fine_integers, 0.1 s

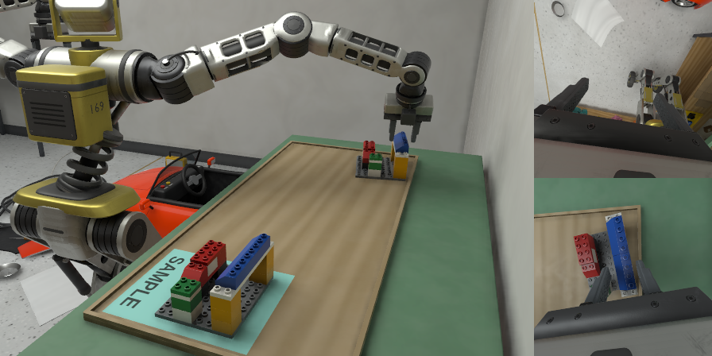R 302 -735 935, 45 7 -89, 15 -99 0, 44. L 288 364 1074, 0 0 -100, 0 -100 0, 110. Base. Camera -891 -794 1272, 87 32 -37, 34 -94 0
30208,-73478,93519,-30084,-2210,-7297,4360,28848,36406,107374,-31414,-13,-1,11000,0,0,0

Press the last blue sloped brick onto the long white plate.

29835,-74189,94499,-30100,-2183,-7278,4360,28843,36418,107349,-31416,-12,-1,11000,6,2,0
